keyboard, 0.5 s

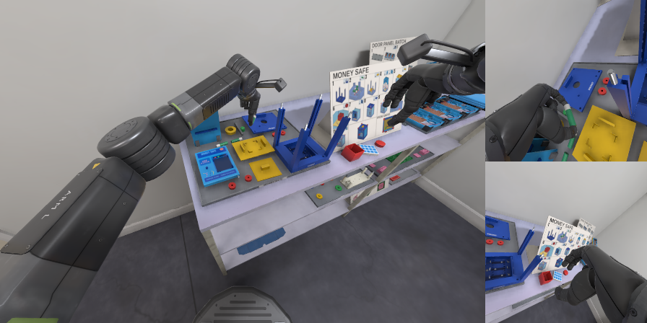R 349 199 344, 9 97 25, 33 -26 91, 44, tips 15 17 124, 23 76 125, 6 77 125, -10 40 66, -22 39 60. L 38 349 554, 0 100 1, -24 1 -97, 29, tips 14 -18 124, 15 -78 126, 6 -45 62, -10 -43 56, -22 -41 51. Base. Head 0 38. Camera 470, 0 73 68, 100 0 0

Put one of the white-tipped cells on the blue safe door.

L> a24 f5 s38 e8 x15
